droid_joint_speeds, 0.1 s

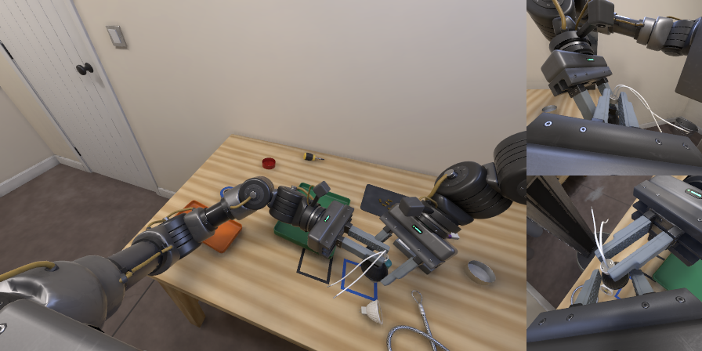R joints 102 40 -102 118 -55 35 47, 388 -132 961, -40 47 -79, 75 66 1, 49. L joints 44 12 -48 102 -51 25 44, 386 -121 1006, -39 -91 9, -92 38 -11, 16. Torso joints 677. Base. Camera 130 25 1380, 71 22 -67, 30 -95 0

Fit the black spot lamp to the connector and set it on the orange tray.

[0.00, 0.00, 0.00, 0.00, 0.00, 0.00, 0.00, 0.65, -0.06, 0.04, 0.03, 0.10, 0.04, -0.10, 0.03, 1.00, 0.000, 0.000, 0.000, 0.00]
